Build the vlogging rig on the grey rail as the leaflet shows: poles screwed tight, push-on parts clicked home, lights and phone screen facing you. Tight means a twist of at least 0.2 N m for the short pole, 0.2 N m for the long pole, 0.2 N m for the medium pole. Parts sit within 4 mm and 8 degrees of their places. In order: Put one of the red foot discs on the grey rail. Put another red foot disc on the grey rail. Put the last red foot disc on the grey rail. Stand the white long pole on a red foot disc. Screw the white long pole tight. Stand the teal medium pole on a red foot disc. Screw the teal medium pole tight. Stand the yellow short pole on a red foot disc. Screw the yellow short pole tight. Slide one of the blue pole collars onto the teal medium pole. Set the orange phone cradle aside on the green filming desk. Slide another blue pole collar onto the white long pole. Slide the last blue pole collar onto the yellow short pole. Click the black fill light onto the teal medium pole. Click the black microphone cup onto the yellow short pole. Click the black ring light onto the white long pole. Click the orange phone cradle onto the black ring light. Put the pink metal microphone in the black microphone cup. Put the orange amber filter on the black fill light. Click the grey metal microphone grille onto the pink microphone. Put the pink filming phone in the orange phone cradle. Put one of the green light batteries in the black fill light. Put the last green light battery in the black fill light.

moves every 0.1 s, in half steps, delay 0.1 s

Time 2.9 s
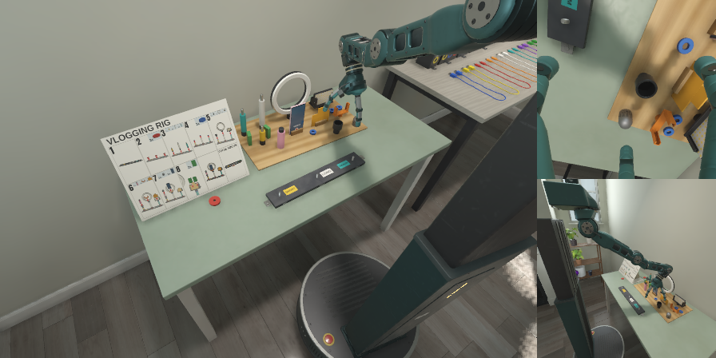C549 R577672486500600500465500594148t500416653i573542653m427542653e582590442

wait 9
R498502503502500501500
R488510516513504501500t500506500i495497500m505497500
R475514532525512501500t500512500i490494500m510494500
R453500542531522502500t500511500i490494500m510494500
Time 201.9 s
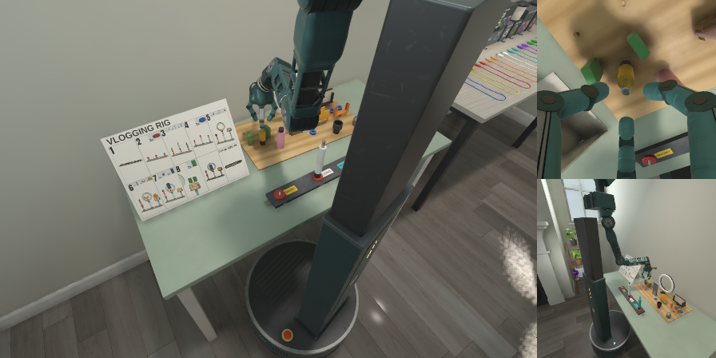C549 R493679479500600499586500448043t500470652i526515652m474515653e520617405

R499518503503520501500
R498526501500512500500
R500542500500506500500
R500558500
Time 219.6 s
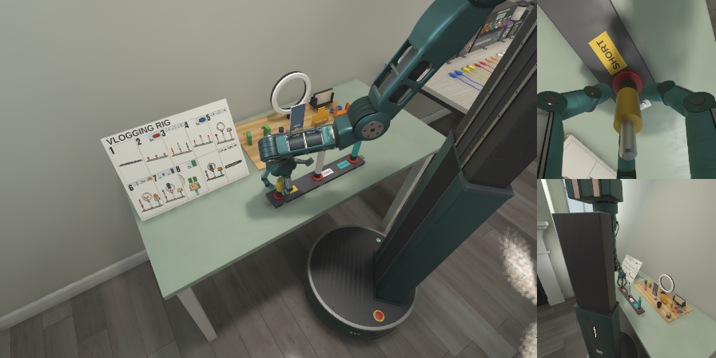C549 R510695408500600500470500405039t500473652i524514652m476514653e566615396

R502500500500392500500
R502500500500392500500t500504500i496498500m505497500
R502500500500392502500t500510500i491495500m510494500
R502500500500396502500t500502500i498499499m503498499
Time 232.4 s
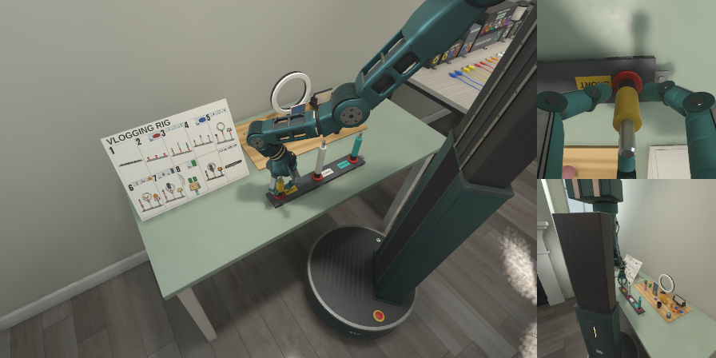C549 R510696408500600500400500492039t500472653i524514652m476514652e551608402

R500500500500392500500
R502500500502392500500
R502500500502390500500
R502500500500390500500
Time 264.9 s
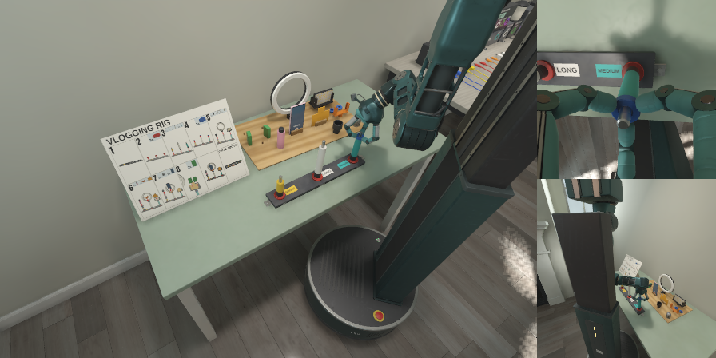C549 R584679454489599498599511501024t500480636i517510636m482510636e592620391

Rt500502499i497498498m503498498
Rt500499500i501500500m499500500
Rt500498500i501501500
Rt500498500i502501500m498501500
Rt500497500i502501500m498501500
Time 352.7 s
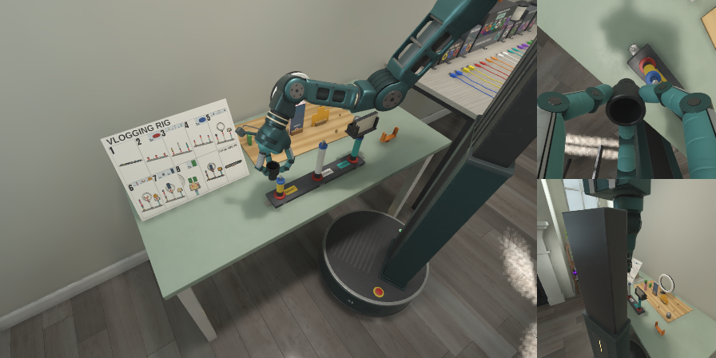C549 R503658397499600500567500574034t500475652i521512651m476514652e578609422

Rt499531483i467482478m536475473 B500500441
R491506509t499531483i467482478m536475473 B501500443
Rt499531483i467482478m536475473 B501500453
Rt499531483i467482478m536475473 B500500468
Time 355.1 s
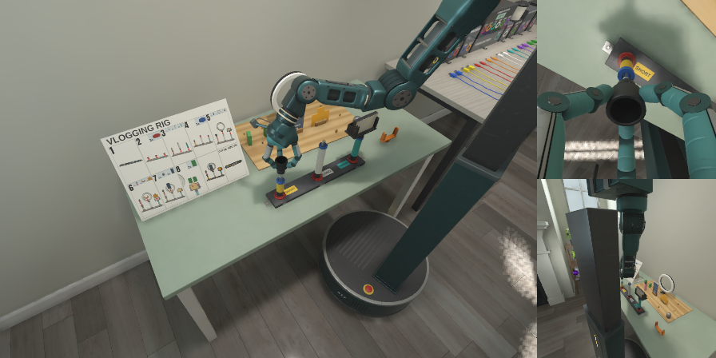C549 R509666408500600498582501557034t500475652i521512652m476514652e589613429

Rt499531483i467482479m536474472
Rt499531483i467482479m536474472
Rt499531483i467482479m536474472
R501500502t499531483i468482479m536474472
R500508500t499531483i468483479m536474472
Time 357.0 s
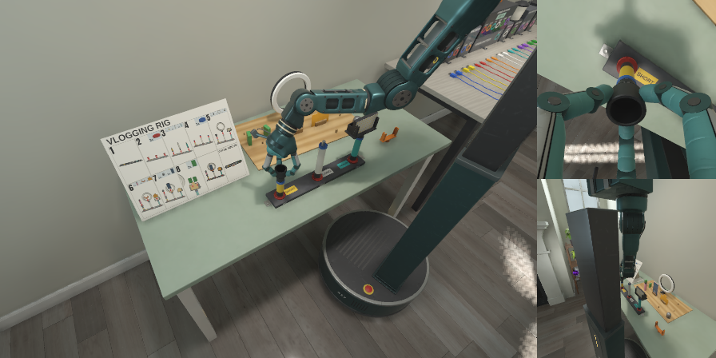C549 R509675408500600499582501557034t500475652i521512652m476514652e589613429

R499522503t499536478i462479472m542471463
R499528503t499540474i459477467m545470458
R499534503t500541472i455474458m546473459
R501536502t500540473
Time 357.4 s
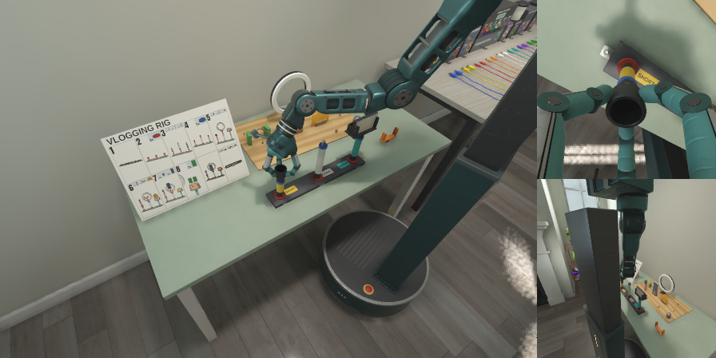C549 R509675408499600498582502557034t500476652i521512651m476514651e588613429

R500536500i456474459
hold
hold
R500524500
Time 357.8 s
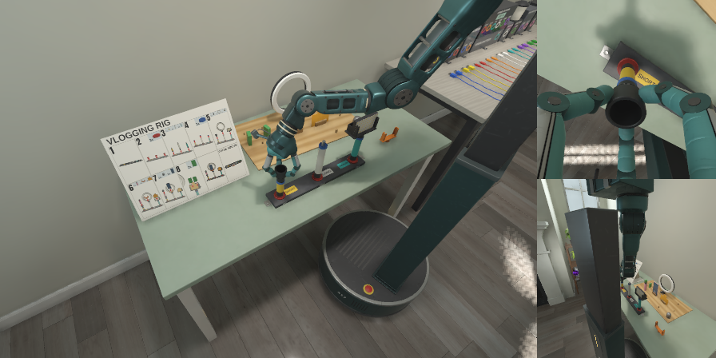C549 R509676408499600498582502557034t500476651i520512650m476514651e588613428

R501512502
R500502500
R500494500
R500492500
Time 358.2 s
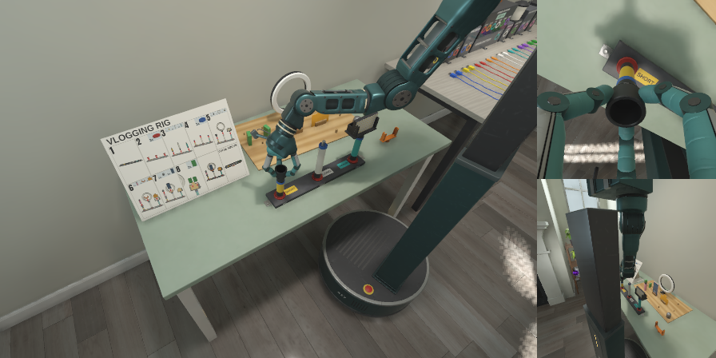C549 R509675408500600498582501557034t500476651i520512651m476514651e589614429

hold
hold
R498498501
R498500501t500532482i464479473m539478473
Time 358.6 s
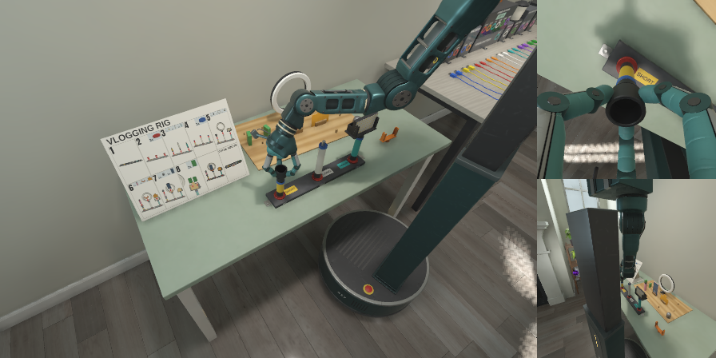C549 R509675408500600499582501557034t500476651i520512651m476514651e589613429

Rt500512496i486492494m515491494
Rt500499500i500500501m500500501
Rt500499500i501500500m499500500
Rt500499499i501500499m499500499
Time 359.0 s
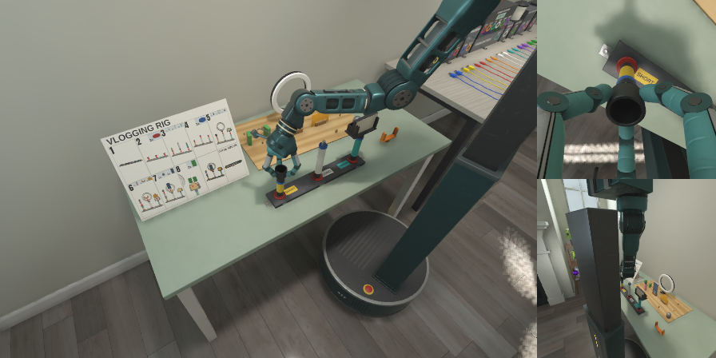C549 R509675408500600498582501557038t500474652i522513652m474515652e589613429

Rt500499499i501501499m499500499
Rt500494500i506503500m497502500
Rt500492500i508505500m495503500
Rt500494501i506504501m494503500
Rm498501501
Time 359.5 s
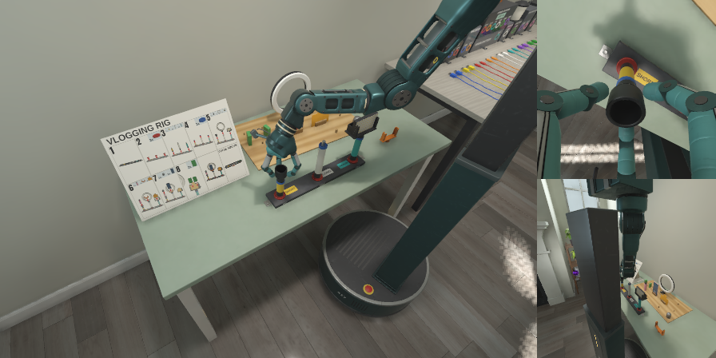C549 R509675408500600499582501557048t500468652i527515652m471517652e589613429

hold
Rm502499500
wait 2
R500480500
R501462502
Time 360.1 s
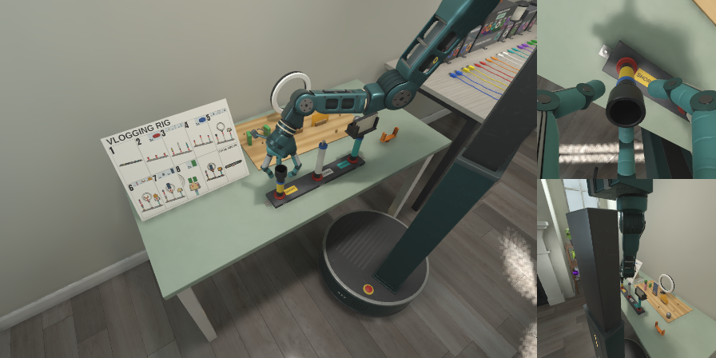C549 R509675408500600499582501557053t500465652i530517652m469518652e589613429

R500456507
R501460519500502500500
R501462540499506498500
R505462564499510498500
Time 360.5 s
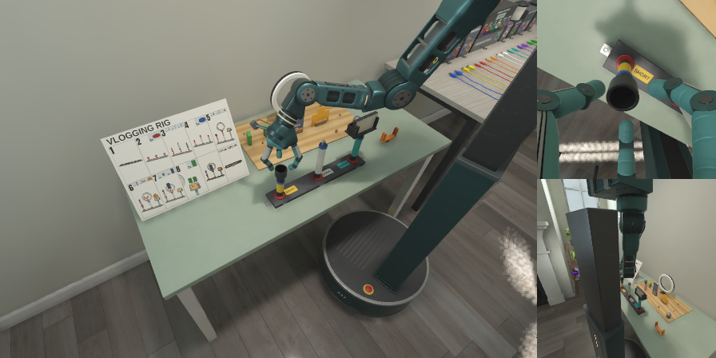C549 R509666410500600499583501556053t500465652i530517652m469518652e589613429

R507466585499514498500
R508472596501516497500
R507474602502516499500
R507476602502514499500
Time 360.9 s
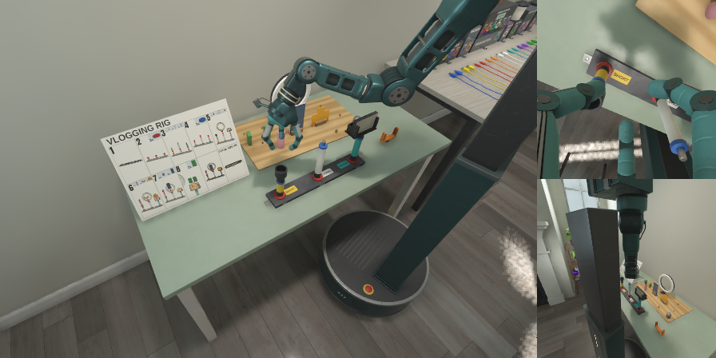C549 R510659428501600498588500548053t500465652i530517652m469518652e590614435

R510478602502514499500
R509478601502516499500
R510478600502516499500
R512478601502516499500
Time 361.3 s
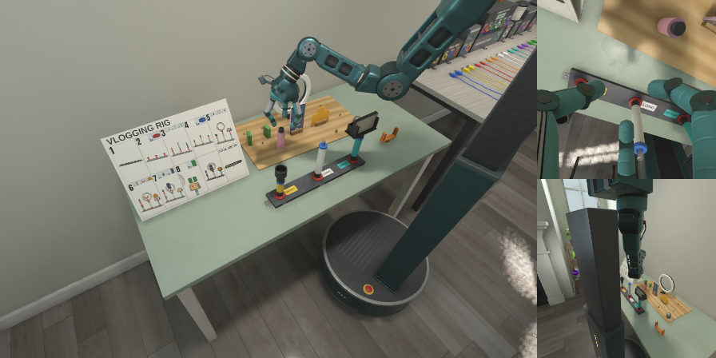C549 R513653453501600498593500536053t500465652i530517652m469518652e590613444

R510478602502516499500
R512480601502516499500
R510478602502514499500
R512480601502514499500
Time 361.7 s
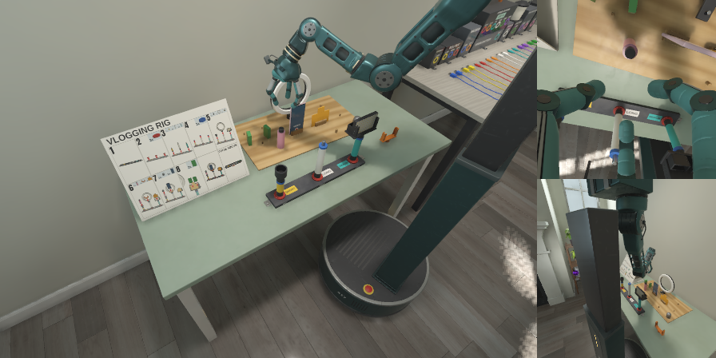C549 R515649475501600498597499525053t500465652i530517652m469518652e587610453

R512480601500516500500
R513480600500516500500
R513478600503516501500
R514480602503516501500
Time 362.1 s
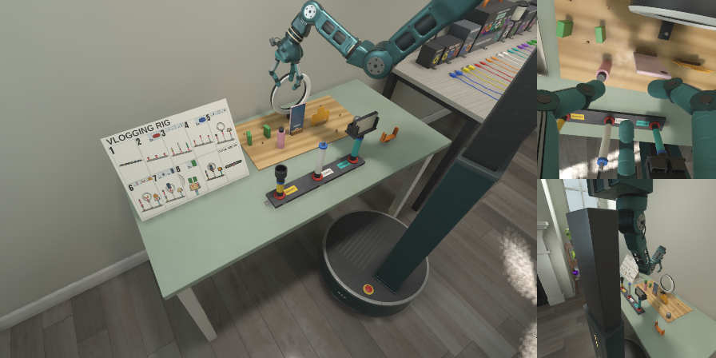C549 R518645495501600498599499515053t500465652i530517652m469518652e585606461

R514484602503516501500
R513488600503516501500
R511500587501514502500
R511512568500510500500
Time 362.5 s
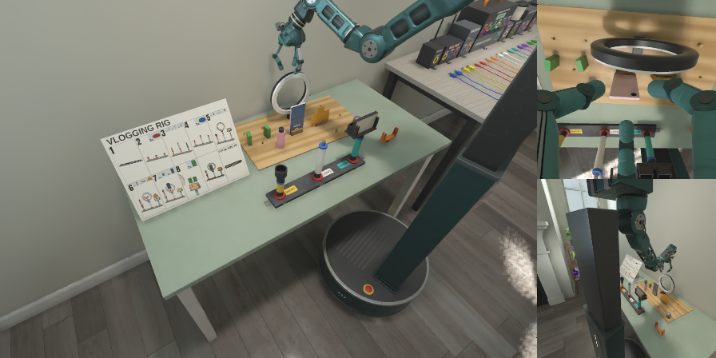C549 R521641517501600499600499502053t500465652i530517652m469518652e583600473

R507522539502506499500
R503526515
R499520503
hold
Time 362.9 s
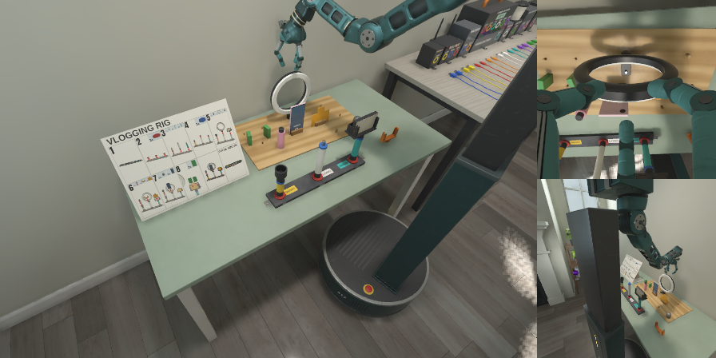C549 R522645528501600499600499497053t500465652i530517652m469518652e583596478

hold
hold
R503514498501500502500
R504526495
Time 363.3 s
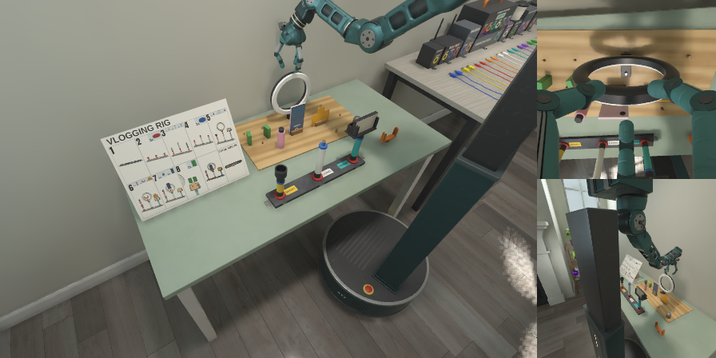C549 R522646527501600500600499497053t500465652i530517652m469518652e583596478

R502530496
R499528498
R500524500
R500520500
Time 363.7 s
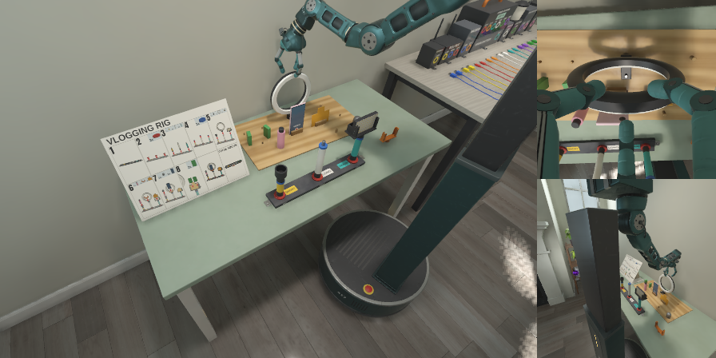C549 R523653527500600500600500497053t500465652i530517652m469518652e584598477

hold
hold
R500500500
Rt500505500i496498500m504498500
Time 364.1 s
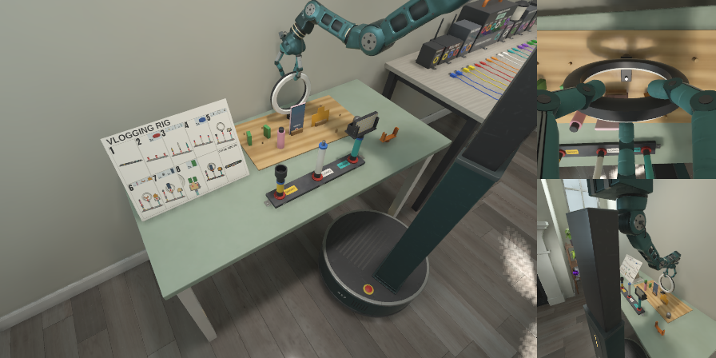C549 R522655527500600500600500497053t500465652i530517652m469518652e584598477

hold
Rt500505500i496498500m504498500
Rt500505500i496498500m504498500
Rt500505500i496498500m504498500
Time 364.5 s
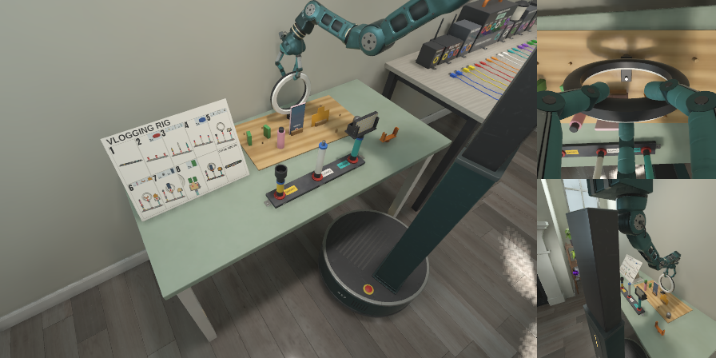C549 R522655527500600500600500497044t500471652i526515652m473515652e584598477

Rt500505500i496498500m504498500
Rt500505500i496498500m504498500
Rt500505500i496498500m504498500
Rt500505500i496498500m504498500
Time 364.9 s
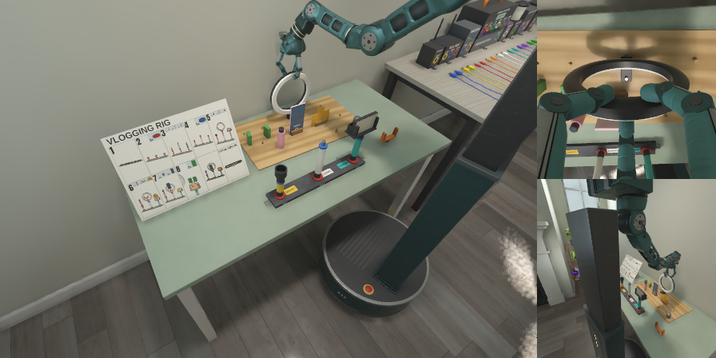C549 R522655527500600500600500497033t500477652i522513652m477513652e584598477

Rt500500499i496498500m499500500
Rt500499500i496498500
Ri495497500
Ri495497500
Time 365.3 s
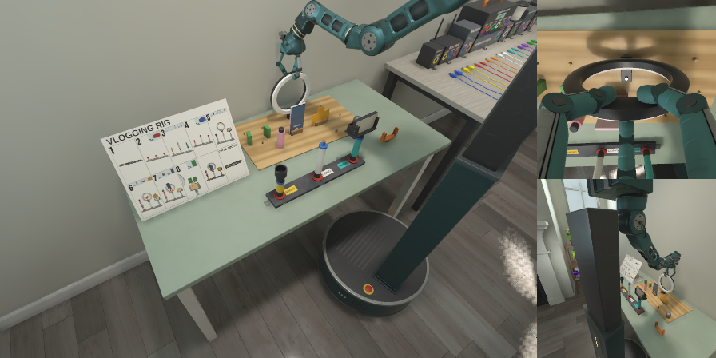C549 R522655527500600500600500497030t500478652i518511653m477513653e584598477

Ri495497500
Rt500508497i490494495m511494496
Rt500524487i472484479m531482481
Rt500536476i460477459m544474463
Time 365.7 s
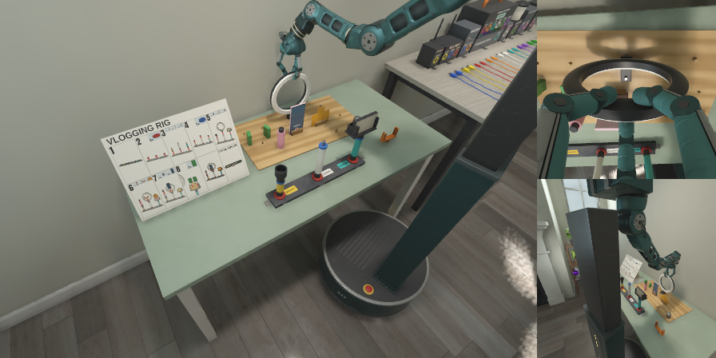C549 R522655527500600500600500497024t500482651i514508652m477513652e584598477

Rt500533475i459476455m547473456
R500490500t500526479i464479459
R498476501t500522482i466480461
R498466501
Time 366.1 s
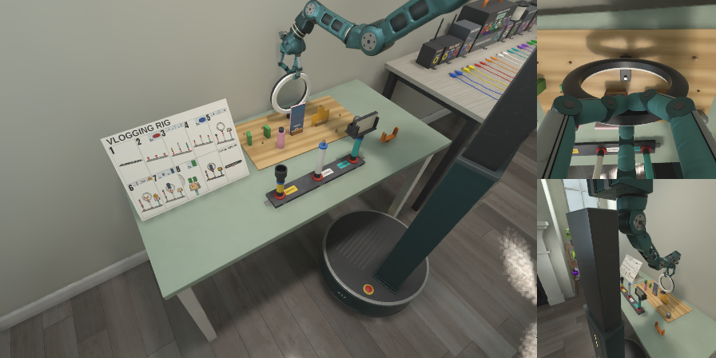C549 R523654527501600500600499497011t500494645i507504648m475514652e584598477

R498464501
R500462500
R501460494
R500448490500502500500
